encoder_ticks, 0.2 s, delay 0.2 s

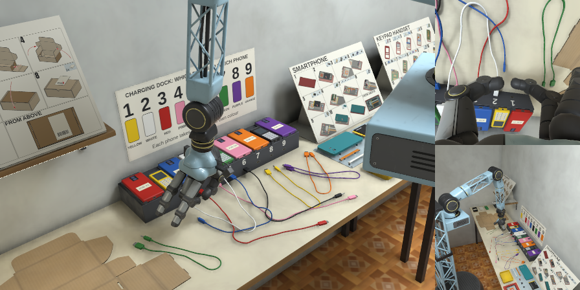R joints 1 64 3 108 -8 1 -73, 666 22 89, 12 4 -99, 16 99 6, 12, tips 0 -19 158, 30 125 157, 0 16 160, -30 125 157. Torso joints 793. Base. Camera 17 808 822, 52 -71 -48, -83 -55 -8
2060,2775,2077,3278,1957,2064,1219,12,0,-19,158,30,125,157,0,16,160,-30,125,157,793,0,0,2048

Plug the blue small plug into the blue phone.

2010,2846,2033,3209,1979,2068,1256,0,0,-13,158,30,125,157,0,9,160,-30,125,156,793,0,0,2048
